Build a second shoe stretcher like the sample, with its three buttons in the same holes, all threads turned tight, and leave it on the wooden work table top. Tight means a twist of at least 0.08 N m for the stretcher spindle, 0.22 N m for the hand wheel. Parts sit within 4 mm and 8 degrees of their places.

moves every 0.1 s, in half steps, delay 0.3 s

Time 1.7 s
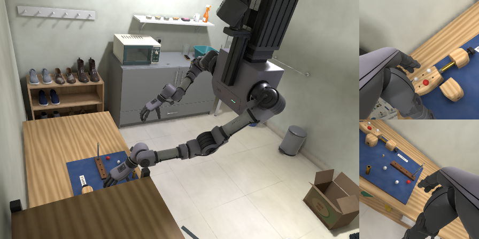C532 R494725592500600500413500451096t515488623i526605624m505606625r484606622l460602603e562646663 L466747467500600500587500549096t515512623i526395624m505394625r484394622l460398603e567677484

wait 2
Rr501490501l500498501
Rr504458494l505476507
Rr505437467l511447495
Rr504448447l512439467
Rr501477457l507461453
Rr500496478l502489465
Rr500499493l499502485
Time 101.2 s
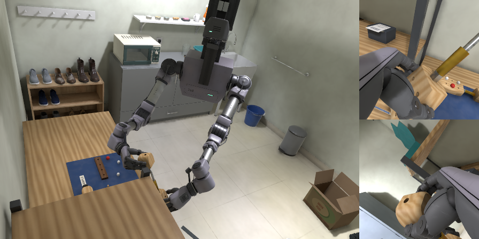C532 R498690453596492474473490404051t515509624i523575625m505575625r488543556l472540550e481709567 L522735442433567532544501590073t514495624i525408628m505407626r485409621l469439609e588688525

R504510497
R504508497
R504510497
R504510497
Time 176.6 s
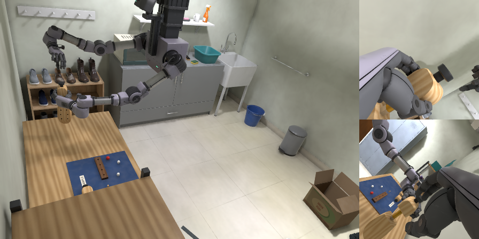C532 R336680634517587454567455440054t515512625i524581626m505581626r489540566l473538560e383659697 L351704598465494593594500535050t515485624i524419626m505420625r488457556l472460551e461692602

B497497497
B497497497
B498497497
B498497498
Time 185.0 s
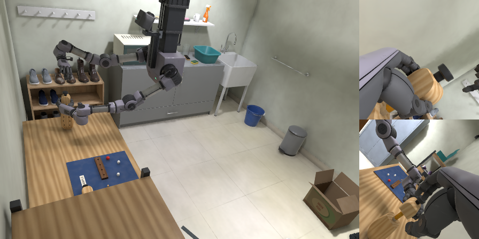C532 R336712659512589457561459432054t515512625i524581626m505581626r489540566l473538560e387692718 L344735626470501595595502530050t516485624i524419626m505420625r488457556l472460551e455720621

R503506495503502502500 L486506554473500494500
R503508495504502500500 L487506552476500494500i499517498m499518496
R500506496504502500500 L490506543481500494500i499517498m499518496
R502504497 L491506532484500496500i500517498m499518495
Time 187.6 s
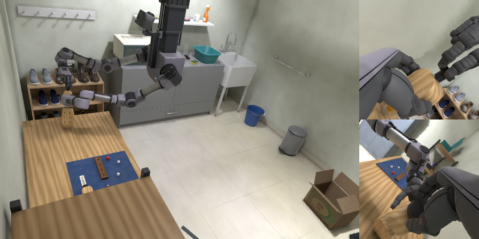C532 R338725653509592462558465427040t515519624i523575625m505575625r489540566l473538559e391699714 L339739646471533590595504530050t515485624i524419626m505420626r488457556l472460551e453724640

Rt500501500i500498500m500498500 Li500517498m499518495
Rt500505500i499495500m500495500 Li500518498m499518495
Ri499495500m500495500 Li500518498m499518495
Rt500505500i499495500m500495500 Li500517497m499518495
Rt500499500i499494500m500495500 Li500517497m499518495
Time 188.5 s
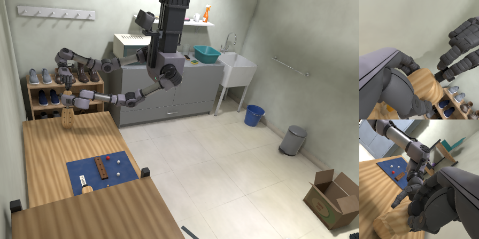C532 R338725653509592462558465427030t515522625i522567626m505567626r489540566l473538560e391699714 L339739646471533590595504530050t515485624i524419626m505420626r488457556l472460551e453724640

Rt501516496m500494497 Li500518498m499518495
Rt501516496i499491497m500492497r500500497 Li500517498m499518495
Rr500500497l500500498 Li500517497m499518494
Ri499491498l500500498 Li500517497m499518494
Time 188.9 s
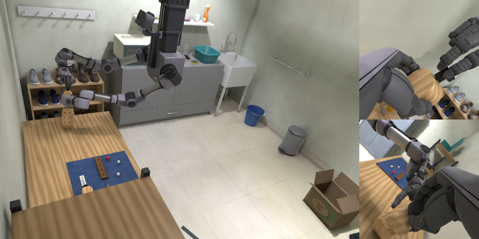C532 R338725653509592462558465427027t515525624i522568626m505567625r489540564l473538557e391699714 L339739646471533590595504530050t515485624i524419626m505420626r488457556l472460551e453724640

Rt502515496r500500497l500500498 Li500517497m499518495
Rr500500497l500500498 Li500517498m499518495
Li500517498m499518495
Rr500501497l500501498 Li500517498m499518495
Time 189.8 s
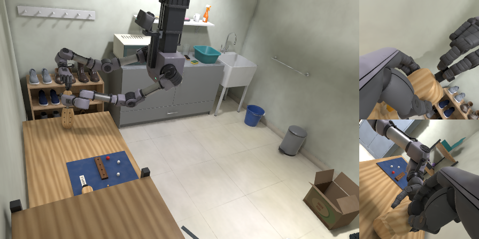C532 R338725653509592462558465427027t515525624i522567626m505566625r488541557l473538553e391699714 L339739646470533590595505530051t515485624i524418626m505420626r488457556l472460551e453724640

Rm500493498r500501500l500501499 Lt501500500i500499500m500499500
L499500497499500502500t500502500i500497500m500497500
L499500497498500503500t500507500i501494500m500493500r500501503l500501502
L501498494t500510500i501491500m500491500r500502506l500501504
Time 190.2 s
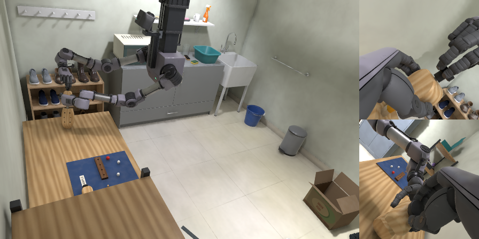C532 R338725653509592462558465427027t515525624i522567626m505566625r488542556l472539552e391699714 L340739646471533590596507529055t515487624i524417626m505418626r488457556l472460551e453724640

L510492469499502502500t500510500i501490500m500490500r500503507l500501504
L518488443498502499500t500508500i501491500m500492500r500502506l500501505
L519504433485502494500i500496500m500496500r500501504l500501504
L513530443475502488500m500499500l500501504
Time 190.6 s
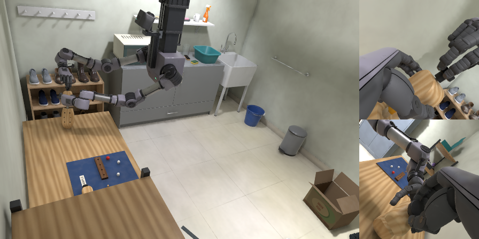C532 R338725653509592462558465427027t515525624i522567626m505566625r488543556l472540551e391699714 L340738643471534589596509528073t515496624i525407626m505409626r489459561l473461554e453724638

L507548458471502486500i500502500l500501502
L504554468469502485500i500502500r500500501
L504558472468504484500i500502500
L503556474467504486500
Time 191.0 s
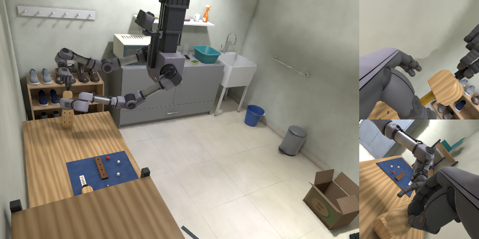C532 R338725653509592462558465427027t515525624i522567626m505566625r488543556l472540551e391699714 L344744630475549583596506526082t515501624i525404626m505405626r489460565l473462559e453722631

L501548478470502488500
L501538482476500489500
L500522491
L499506497497500498500
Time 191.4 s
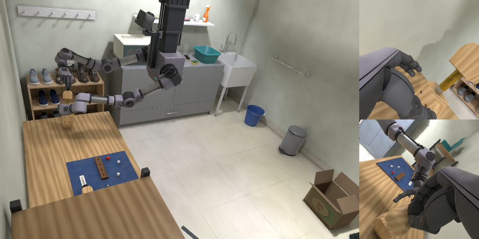C532 R338725653509592462558465427027t515525624i522567626m505566625r488543556l472540551e391699714 L345756624483569570597502523081t515501624i525406626m505405626r489460566l473462559e450717630

hold
hold
hold
Lt500501500i500498500r500500501
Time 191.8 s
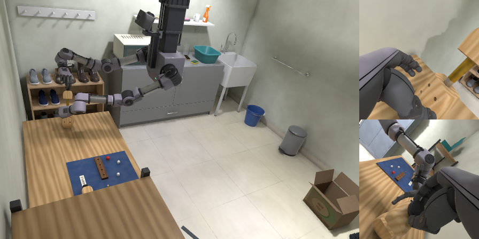C532 R338725653509592462558465427027t515525624i522567626m505566625r488543556l472540551e391699714 L345759623485574566597500523081t515501624i525406626m505405626r489460566l473462559e449716630

Lt500504500i501495500m500497500r500502513l501502506
Lt500508499i501491499m500493500r500489539l500499527
Lt500509499i501492499m500490500r497453553l496475546
Lt500507499i501495499m500492500r495436541l489443539
Lm500495499r496452517l488441517
Lr498475501l492462499
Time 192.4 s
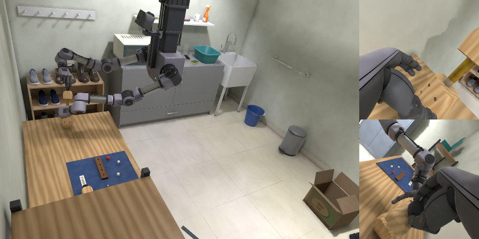C532 R338725653509592462558465427027t515525624i522567626m505566625r488543556l472540551e391699714 L345759623485574566597500523093t515507624i526398625m505400626r489458593l474465577e449716630

Lr499489498l496483494
L500504504
L495526522
L491548541498502499500
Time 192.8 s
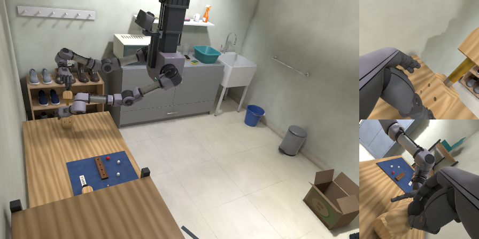C532 R338725653509592462558465427027t515525624i522567626m505566625r488543556l472540551e391699714 L345759623485574566597500523096t515512623i526395625m505394625r484399623l461403606e449716630

L492552548
L492548544
L494528527
L498508508
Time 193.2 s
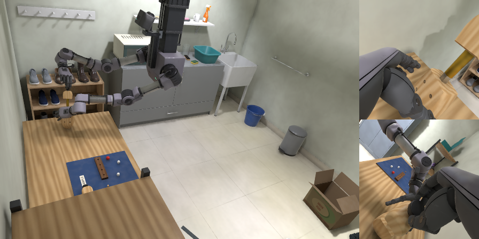C532 R338725653509592462558465427027t515525624i522567626m505566625r488543556l472540551e391699714 L343767629486574566598500522096t515512623i526395625m505393625r484394622l461401605e447714633

hold
hold
Lt501499500i500502500m500503500r500502500l501503501
Lt500496501i500505501m500506500r500505500l501505503
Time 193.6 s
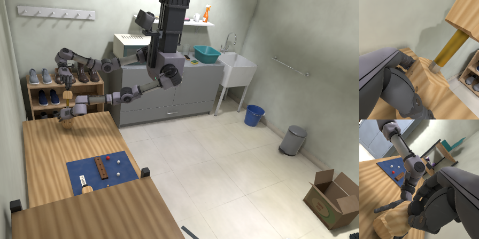C532 R338725653509592462558465427027t515525624i522567626m505566625r488543556l472540551e391699714 L343772634486574566598500522096t515512623i526395625m505393625r484394622l461401605e446712634

Lt500495501i499505500l501505502
Lt500492501i499506500m500506500r500505500l501505502
Li499505500m500506500r500505500l500502501
Lt500494500i499506500m500506500r500505500l501504502
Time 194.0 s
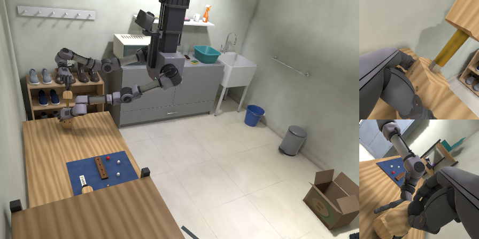C532 R338725653509592462558465427027t515525624i522567626m505566625r488543556l472540551e391699714 L343772634486574566598500522095t515509624i525400625m505398625r484398622l462407607e446713634

Lt500495500i499506500m500506500r500505500
Lt500495500i499506500m500500501r500505500l501504501
Lt500495500i500500501r500505500l501505500
Lt500492501i500504501m500503500r500501500l500500499
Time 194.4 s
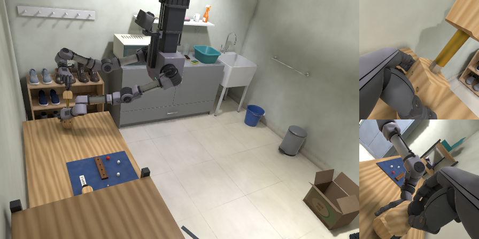C532 R338725653509592462558465427027t515525624i522567626m505566625r488543556l472540551e391699714 L343772634486574566598500522080t515501624i525406625m505404625r485403622l463411609e446712634

Lt501478501i499512501m500508500r500502500l500498500
Lt501465497i499519499m500511499r500504500
Lt501463496i499520499r500506501
Lm500510499
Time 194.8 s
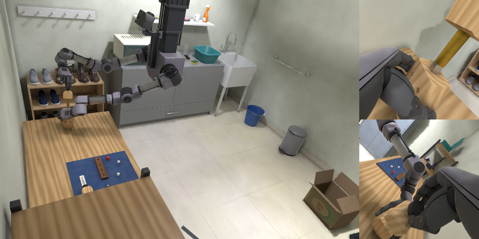C532 R338725653509592462558465427027t515525624i522567626m505566625r488543556l472540551e391699714 L343772634486574566598500522077t515499625i525408626m505405625r485405621l464413609e446713634

hold
Lt502465496
Lr500505500
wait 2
Lt503465496l500499500
Ll501505501
hold
Ll501503501
Ll499497499
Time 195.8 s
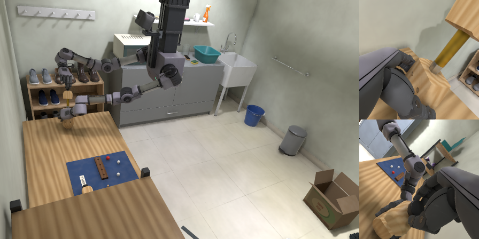C532 R338725653509592462558465427027t515525624i522567626m505566625r488543556l472540551e391699714 L343772634486574566598500522075t515497625i525408625m505406625r485405621l463412610e446712634

Ll499495499
Rt503516496 Lt502465496
hold
hold
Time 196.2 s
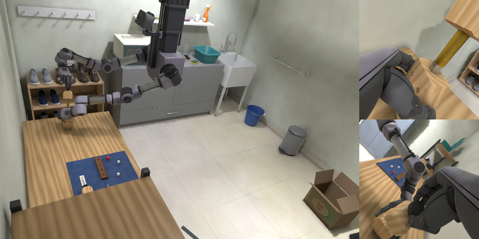C532 R338725653509592462558465427027t515525624i522567626m505566625r488543556l472540551e391699714 L343772634486574566598500522075t515497625i525408625m505406625r485405621l465418611e446713634

R500500500503536486500
R498500499507570472500
R502502501506586464500t502518496i499490498m500492497
R501500498506588464500t502520495i499489497m500491497
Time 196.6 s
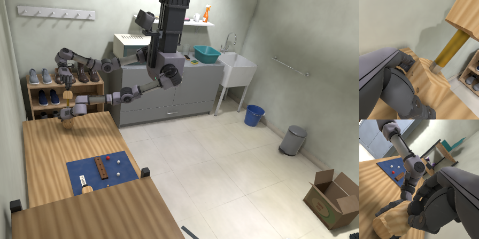C532 R338724653508592462556464425027t515525624i522567626m505566625r488543556l472540551e392704716 L343772634486574566598500522075t515497625i525408625m505406625r485405621l464415610e446713634

R502500497507590463500t502522494i499488497m500490496
R501502498507590463500t503522494
R501502498507592463500
R499502497509590464500
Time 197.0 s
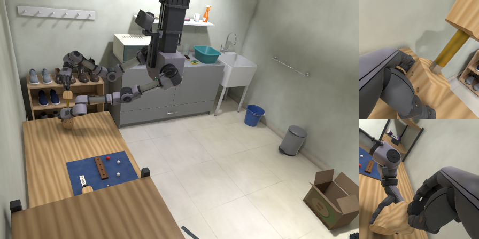C532 R338725653508592462490463408026t515525625i522567626m505566625r488543556l472540551e403724720 L343772634486574566598500522075t515497625i525408625m505406625r485405621l464415610e446712634

R499500497510592462500
R500500500510590462500
R500502500509588464500
R499500497510588465500
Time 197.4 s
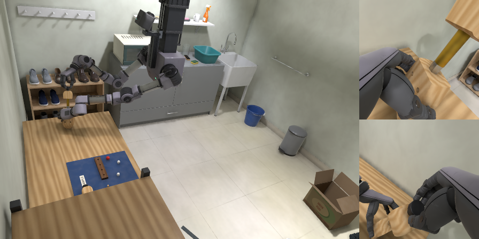C532 R338725653509592461424481437026t515525625i522567626m505566625r488543556l472540551e416730708 L343772634486574566598500522075t515497625i525408625m505406625r485405621l464415610e446712634

R499500497511590463500
R501500498511590463500
R501500498511588463500
R501500498510588462500
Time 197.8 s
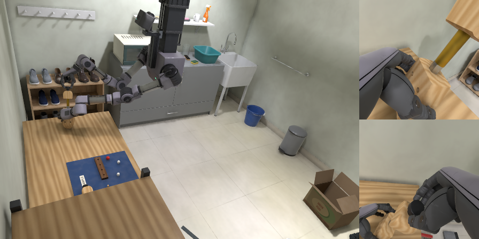C532 R337725653509591461400509500026t515525625i522567626m505566625r488543556l472540551e421723694 L343772634486574566598500522075t515497625i525408625m505406625r485405621l464415610e446712634

R501500498510588462500
R501500498511588463500
R502500501509560475500
R502500501503524490500
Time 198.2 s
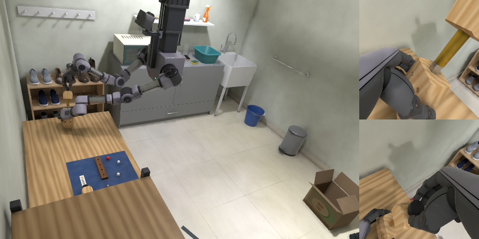C532 R337725653508591460429533562026t515525625i522567626m505566625r488543556l472540551e415709688 L343772634486574565598500522075t515497625i525408625m505406625r485405621l464415610e446713634

Rt503520495i499489497m500492497
R500500500t502515496i499491497m500494497
Rt502513497i499493498m500495498
R500500500500498500500t501506499i500497499m500497499
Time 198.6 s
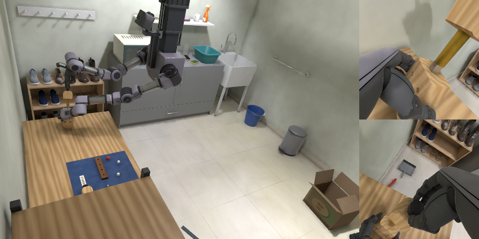C532 R338725653508592462460538583026t515525625i522567626m505566625r488543556l472540551e411701687 L343772634486574566598500522075t515497625i525408625m505406625r485405621l464415610e446713634

Rt500499500i500499500m500499500
R500500500500498500500i500500501m500501500
R501500498501494503500t500499500i500501500
R499500497497466514500m500501500
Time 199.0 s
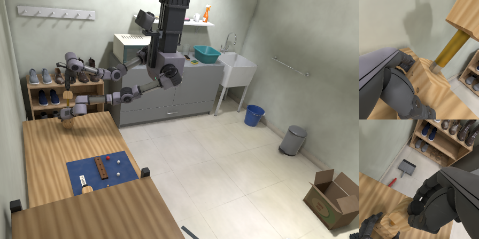C532 R338725653508592461460538583028t515524625i522568626m505567626r488543556l472540551e411701687 L343772634486574566598500522075t515497625i525408625m505406625r485405621l464415610e446713634

R499500497493432528500t500498500i500502499m500502500
R500502500492414535500t500495500i501506500m500506500r500499502l500499502
R500502500493410537500i501506500m500508500r500499505l500499504
R500500500492410539500t500498500r500497506l501498505
